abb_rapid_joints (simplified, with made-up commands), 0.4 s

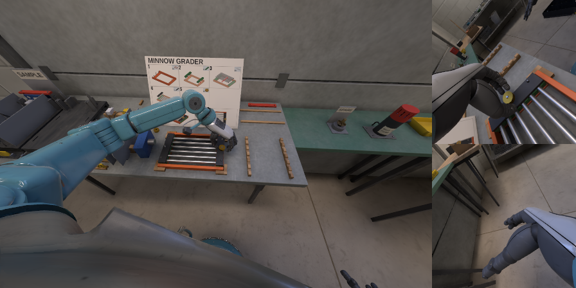R joints -29 73 -54 124 -49 -75 -132, 212 -399 783, 84 22 -49, 0 -91 -42, 96, tips 15 -12 123, 21 106 124, 4 106 125. L joints 58 37 -59 94 83 -67 -39, 479 112 895, 0 0 -100, -13 99 0, 34, tips 16 -22 124, 24 -71 125, 6 -71 125. Torso joints 320. Base. Head 18 52. Camera 135 24 1369, 58 19 -79, 32 -95 0
T_ROB_R: MoveAbsJ [-29.2,73.5,-53.8,123.5,-49.1,-75.5,-132.0], v10, fine, tool0;
T_ROB_R: g_MoveTo 96.0;
T_ROB_R: Set_thumb [15.0,-12.0,123.1];
T_ROB_R: Set_index [21.2,105.6,124.3];
T_ROB_R: Set_middle [4.0,106.3,125.3];
T_ROB_L: MoveAbsJ [58.4,37.0,-59.2,93.8,82.8,-66.9,-39.0], v10, fine, tool0;
T_ROB_L: g_MoveTo 33.6;
T_ROB_L: Set_thumb [15.7,-22.1,124.3];
T_ROB_L: Set_index [24.3,-70.6,125.2];
T_ROB_L: Set_middle [6.3,-71.0,125.2];
Set_torso [320.2];
Set_base [0.0,0.0,0.0];
Set_head [18.5,52.1];

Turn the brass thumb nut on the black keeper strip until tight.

T_ROB_L: MoveAbsJ [51.3,40.4,-58.1,111.4,48.1,-64.4,17.0], v200, fine, tool0;
T_ROB_L: g_MoveTo 33.7;
T_ROB_L: Set_thumb [15.6,-22.3,124.3];
T_ROB_L: Set_index [24.3,-70.5,125.3];
T_ROB_L: Set_middle [6.3,-70.9,125.2];
Set_base [-0.1,-0.1,0.0];
Set_head [18.4,52.1];
